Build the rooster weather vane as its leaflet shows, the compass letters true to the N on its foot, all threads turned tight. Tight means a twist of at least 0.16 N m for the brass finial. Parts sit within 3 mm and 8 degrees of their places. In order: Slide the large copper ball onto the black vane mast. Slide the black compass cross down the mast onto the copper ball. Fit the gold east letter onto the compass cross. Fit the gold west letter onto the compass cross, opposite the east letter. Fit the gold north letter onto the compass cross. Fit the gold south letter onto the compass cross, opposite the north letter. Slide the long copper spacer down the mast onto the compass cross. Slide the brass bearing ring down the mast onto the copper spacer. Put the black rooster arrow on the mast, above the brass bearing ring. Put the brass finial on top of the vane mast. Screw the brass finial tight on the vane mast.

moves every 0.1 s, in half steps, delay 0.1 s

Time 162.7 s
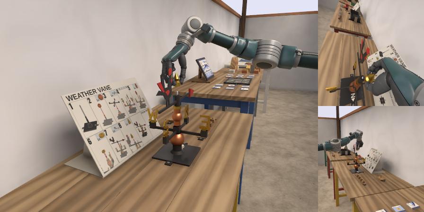C516 R516539455509598482412499452019t516529624i524563625m506564625r490543556l478542551e609516479

R505516474
R504518487
R504516495
R503514497
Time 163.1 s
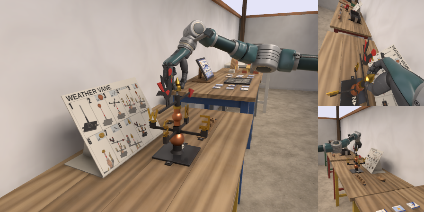C516 R517542451507598482412497452019t516529624i524563625m506564625r490543556l478542551e610520482

R502512499
R502514499
R501514498
Rt501520494m500492497
